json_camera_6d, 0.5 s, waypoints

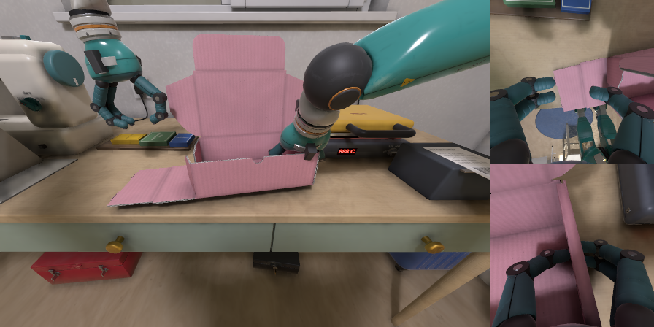R 116 -5 412, 3 41 91, 100 -4 -2, 8, tips 0 -11 130, 12 14 131, -12 16 131. L -223 -83 353, 13 85 52, 99 -8 -11, 46, tips 0 32 130, 12 -31 130, -12 -31 131. Base. Head 0 31. Camera 988, 0 -85 -52
{"right": {"position": [0.116, -0.005, 0.412], "rotation": [-0.028, -0.910, 0.414, 0.999, -0.040, -0.019], "gripper": 0.008, "thumb": [0.000, -0.011, 0.130], "index": [0.012, 0.014, 0.131], "middle": [-0.012, 0.016, 0.131]}, "left": {"position": [-0.223, -0.083, 0.353], "rotation": [0.048, -0.528, 0.848, 0.991, -0.083, -0.108], "gripper": 0.046, "thumb": [0.000, 0.032, 0.130], "index": [0.012, -0.031, 0.130], "middle": [-0.012, -0.031, 0.131]}, "base": [0.000, 0.000, 0.000], "head": [0.001, 0.548]}

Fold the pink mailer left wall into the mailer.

{"right": {"position": [0.108, 0.005, 0.397], "rotation": [-0.037, -0.761, 0.648, 0.993, -0.101, -0.062], "gripper": 0.046, "thumb": [0.000, -0.032, 0.130], "index": [0.012, 0.031, 0.131], "middle": [-0.012, 0.031, 0.131]}, "left": {"position": [-0.223, -0.082, 0.354], "rotation": [0.048, -0.528, 0.848, 0.991, -0.083, -0.108], "gripper": 0.046, "thumb": [0.000, 0.032, 0.130], "index": [0.012, -0.031, 0.130], "middle": [-0.012, -0.031, 0.131]}, "base": [0.000, 0.000, 0.000], "head": [0.002, 0.548]}
